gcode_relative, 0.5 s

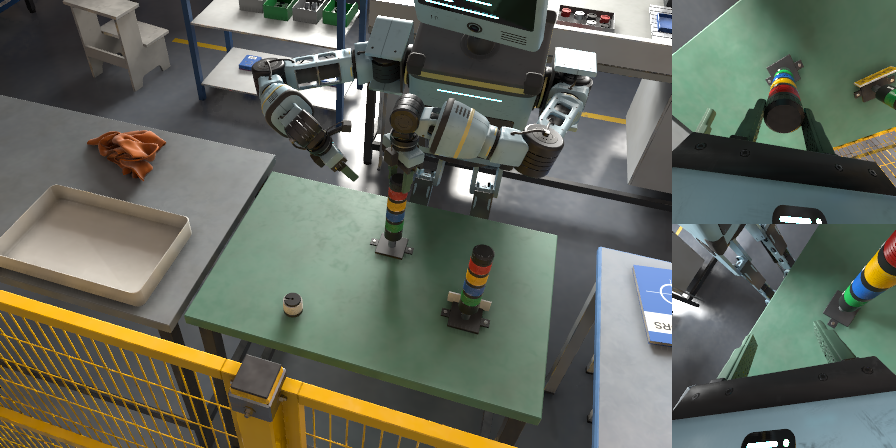R 343 -279 1003, -40 43 -81, 73 69 0, 78. L 409 -118 1050, 0 0 -100, 66 75 0, 49. Base. Camera 1543 65 2063, -67 -21 -72, -30 95 1

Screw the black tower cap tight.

T2 G91 G1 X0.0 Y-0.1 Z1.0 A-0.1 B0.2 C0.0 S79.7
